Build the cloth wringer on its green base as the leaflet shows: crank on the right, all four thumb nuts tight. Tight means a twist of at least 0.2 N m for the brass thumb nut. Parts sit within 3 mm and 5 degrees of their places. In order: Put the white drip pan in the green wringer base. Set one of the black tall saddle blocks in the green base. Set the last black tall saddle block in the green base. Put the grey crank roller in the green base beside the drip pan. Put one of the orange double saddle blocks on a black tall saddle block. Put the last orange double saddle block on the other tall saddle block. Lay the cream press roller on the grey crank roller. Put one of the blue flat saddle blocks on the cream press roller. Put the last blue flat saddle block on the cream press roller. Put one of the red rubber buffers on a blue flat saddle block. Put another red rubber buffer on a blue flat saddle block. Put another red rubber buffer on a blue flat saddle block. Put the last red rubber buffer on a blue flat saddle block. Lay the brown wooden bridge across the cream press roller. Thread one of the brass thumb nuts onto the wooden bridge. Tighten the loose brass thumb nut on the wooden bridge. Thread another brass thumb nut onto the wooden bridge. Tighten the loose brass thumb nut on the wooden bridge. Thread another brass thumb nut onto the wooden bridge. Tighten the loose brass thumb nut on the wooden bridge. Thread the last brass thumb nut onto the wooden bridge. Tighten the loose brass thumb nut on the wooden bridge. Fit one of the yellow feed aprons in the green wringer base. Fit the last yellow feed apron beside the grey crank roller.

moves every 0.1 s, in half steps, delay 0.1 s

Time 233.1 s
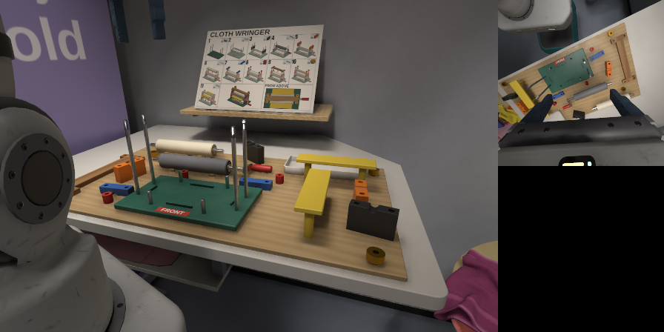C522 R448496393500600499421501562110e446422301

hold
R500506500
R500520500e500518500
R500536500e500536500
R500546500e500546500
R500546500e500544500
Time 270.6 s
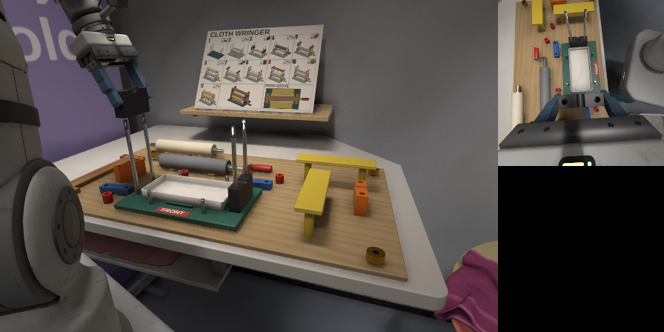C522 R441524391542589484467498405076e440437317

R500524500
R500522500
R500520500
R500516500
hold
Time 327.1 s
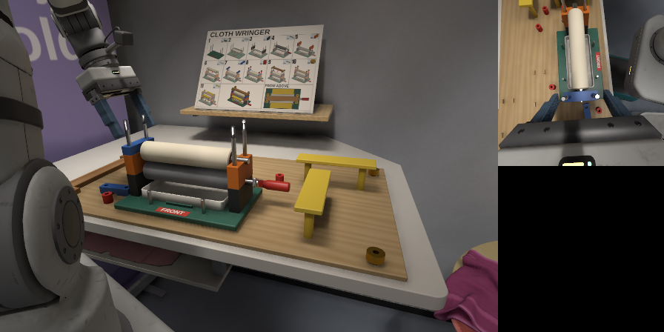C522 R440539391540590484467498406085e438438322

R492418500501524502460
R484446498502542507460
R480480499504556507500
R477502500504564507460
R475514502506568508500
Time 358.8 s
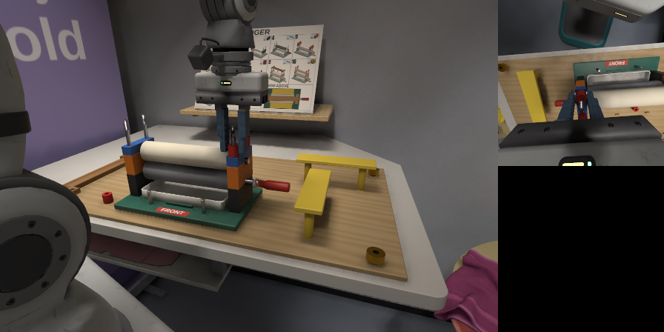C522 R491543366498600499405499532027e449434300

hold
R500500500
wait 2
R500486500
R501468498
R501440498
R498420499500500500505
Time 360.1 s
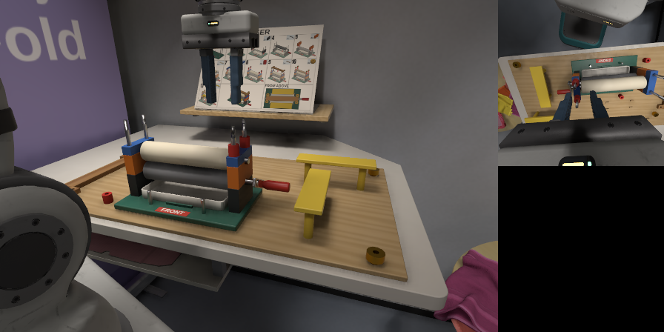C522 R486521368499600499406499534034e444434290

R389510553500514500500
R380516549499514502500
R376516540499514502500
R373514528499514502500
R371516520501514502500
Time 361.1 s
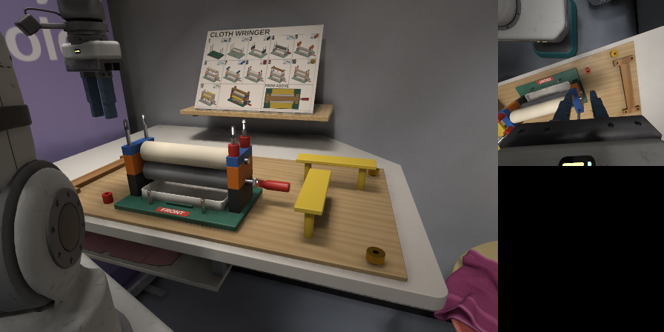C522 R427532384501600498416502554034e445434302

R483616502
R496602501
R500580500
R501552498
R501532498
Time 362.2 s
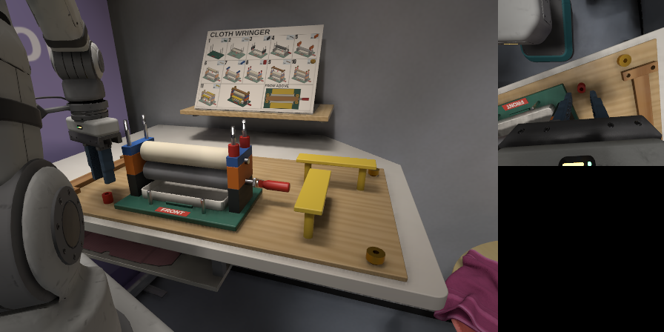C522 R421563383500600498417501556034e439438321

R500514500502500501500
R498528499
R498542499502500501500
R498548499
R501542498
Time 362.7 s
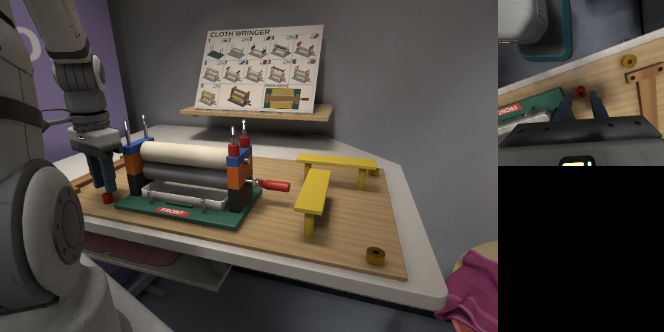C522 R421569383500600499417500556034e438439324

R500528500
hold
R500502500
hold
R500500500500500500476
hold
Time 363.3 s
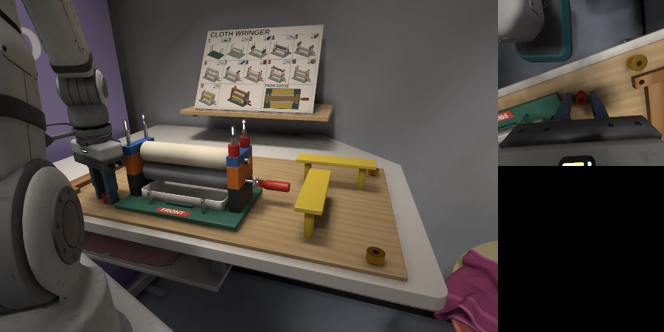C522 R421574383500600499417500556034e436441329

hold
hold
hold
hold
R500494500
R500486500
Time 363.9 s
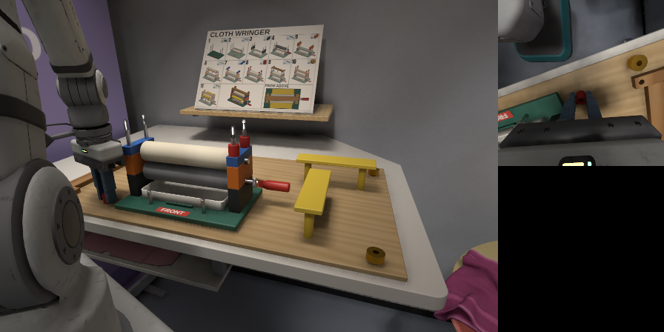C522 R421574383500600499417500556019e436441330

R500468500
R501450498
R501442498
R501444498
R500456500
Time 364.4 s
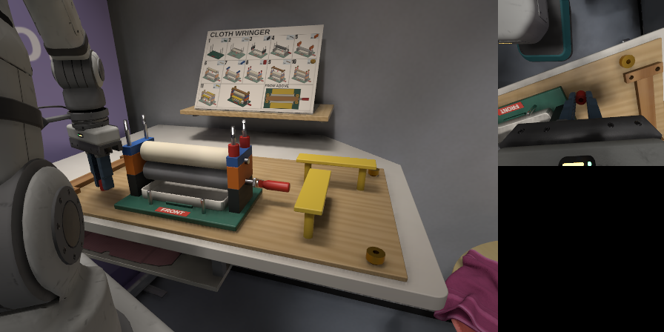C522 R421565383500600500417500556019e438438322

R500470500
R500486500
R500496500
hold
hold
R500488500
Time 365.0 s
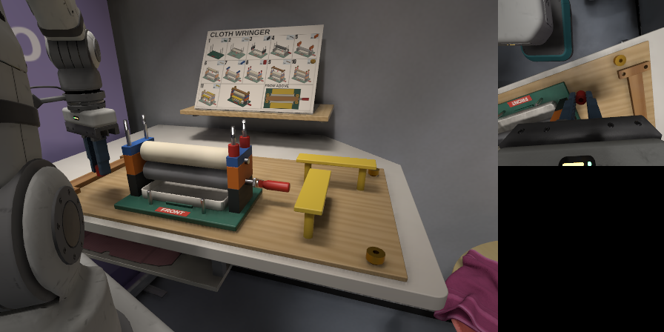C522 R421558383500600499417500556019e440437317

R500472500
R500444500
R502422501
R506400500
R514392502
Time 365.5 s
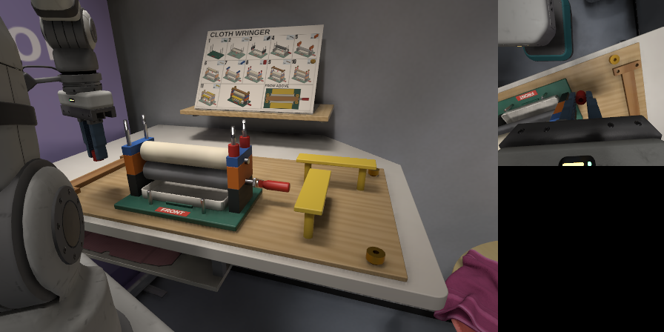C522 R421547383500600499417500556019e442435310

R532400504
R552420507498500499500
R562448508
R558470507497500497500
R544488505
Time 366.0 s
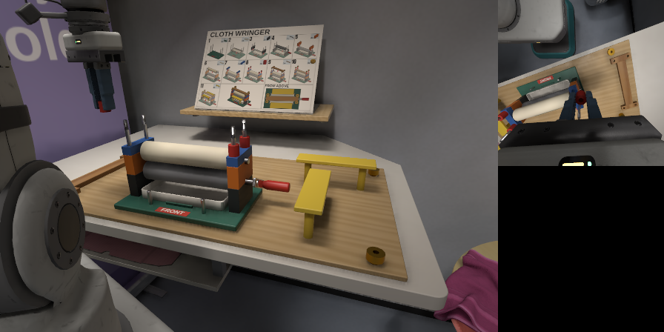C522 R431525385499600499417500556019e445434299

R528494505
R512498501
hold
hold
hold
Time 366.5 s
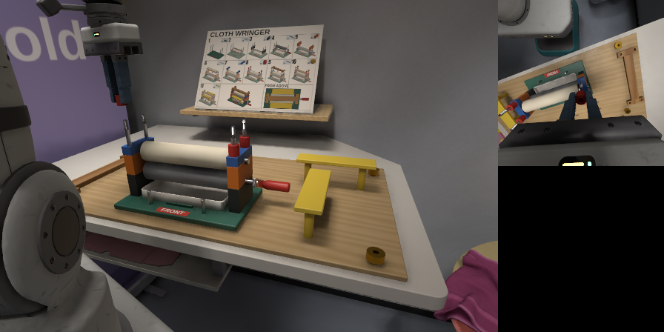C522 R437523385500600498417502556019e446434299

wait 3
R500512500
R500524500501500502500
R500530500503500503500
R500528500
R500528500
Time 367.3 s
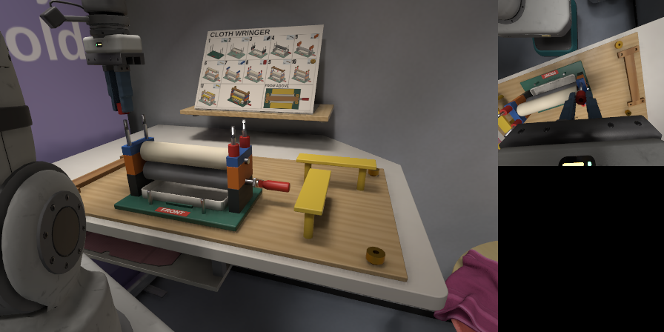C522 R437528385499600499417500556019e446434299

R500526500
R500526500
R500524500
R500522500
R500518500
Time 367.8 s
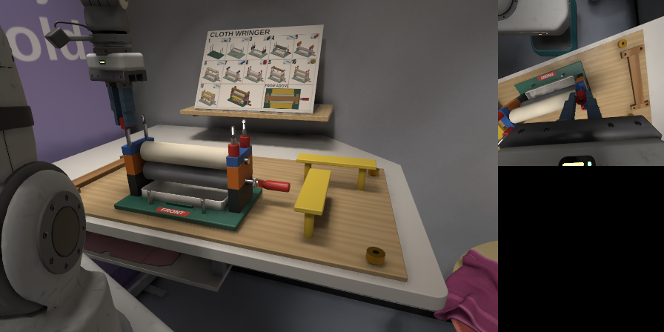C522 R437535385499600499417500556019e445434302

R500510500
hold
hold
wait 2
R500510500
R500520500
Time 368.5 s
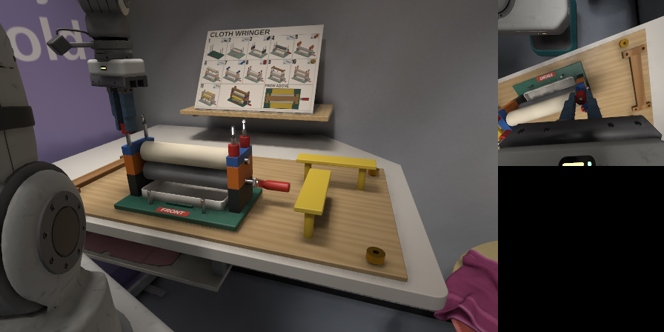C522 R437536385499600499417500556019e445434303

R500526500
R500526500500500500515
R500522500500500500510
R500516500
R500508500
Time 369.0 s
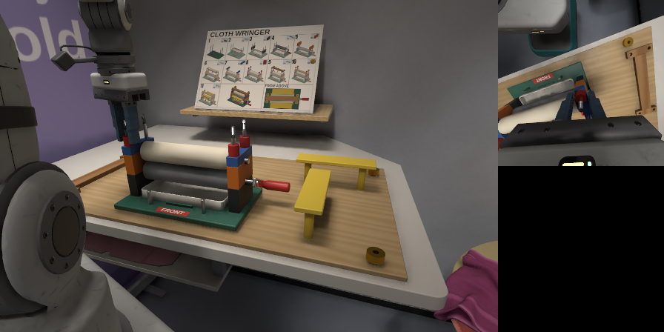C522 R437543385499600499417500556032e445435307

hold
hold
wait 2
R500486500
R500468500
R500444500
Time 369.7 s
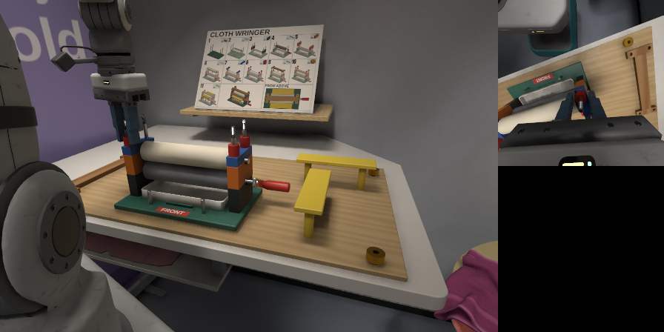C522 R437542385499600499417500556029e445435307

R500428500500498500500
R502428501500490500500
R505440505500476500505
R509466513500458500500
R513490520500442500500
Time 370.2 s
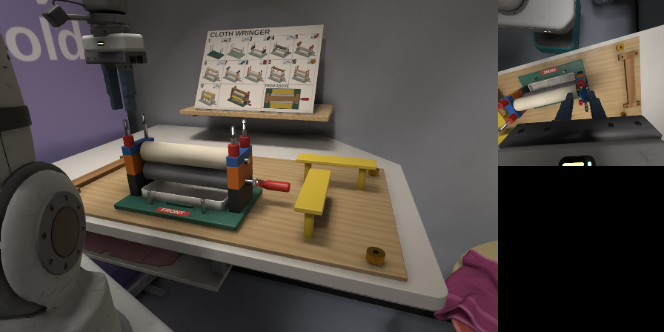C522 R438526386499600500413499549029e446434299

R515502523500434500500
R515504523501432498500
R515504521501430498500
R515504521502430499500
R515502521502430501500
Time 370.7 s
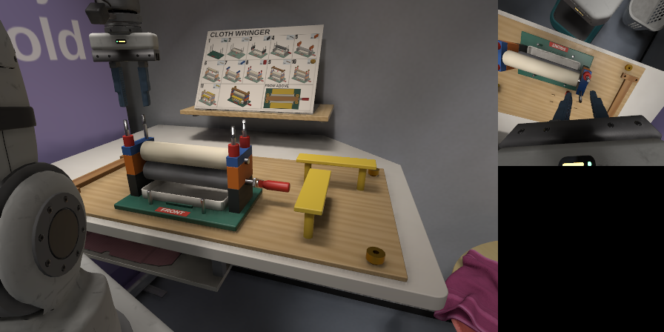C522 R441526391499600499400499493034e446435304

R515502521500430500500
R515504523501430498500
R513504522502430499500
R513502520502430501500
R515502523500430500500
